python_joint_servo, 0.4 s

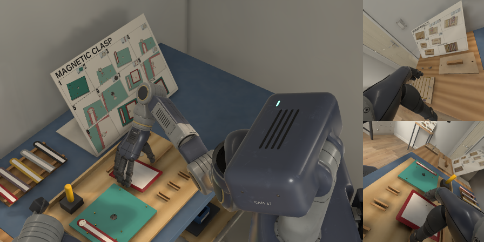R joints 74 49 -20 49 50 -113 -100, 329 -556 35, -9 8 -99, 61 79 1, 96, tips 15 -12 123, 21 106 124, 4 106 125, -13 107 121, -28 103 103. L joints -53 64 30 81 -45 -98 6, 547 -42 267, 0 0 -100, -100 0 0, 96, tips 15 12 123, 21 -106 124, 4 -106 125, -13 -107 122, -28 -104 102. Torso joints 582. Base. Camera 206 420 1167, 0 -73 -69, -100 0 0
right.servo_j([1.298, 0.851, -0.355, 0.855, 0.878, -1.965, -1.745])
right.gripper.move(0.096)
right.move_thumb(0.015, -0.012, 0.123)
right.move_index(0.021, 0.106, 0.124)
right.move_middle(0.004, 0.106, 0.125)
right.move_ring(-0.013, 0.107, 0.121)
right.move_little(-0.028, 0.103, 0.103)
left.servo_j([-0.932, 1.114, 0.530, 1.420, -0.784, -1.706, 0.113])
left.gripper.move(0.096)
left.move_thumb(0.015, 0.012, 0.123)
left.move_index(0.021, -0.106, 0.124)
left.move_middle(0.004, -0.106, 0.125)
left.move_ring(-0.013, -0.107, 0.122)
left.move_little(-0.028, -0.104, 0.102)
torso.move(0.582)
base.move(0.000, 0.000, 0.000)

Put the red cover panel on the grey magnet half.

right.servo_j([1.309, 0.817, -0.356, 0.911, 0.879, -1.987, -1.745])
right.move_ring(-0.012, 0.107, 0.121)
right.move_little(-0.028, 0.105, 0.103)
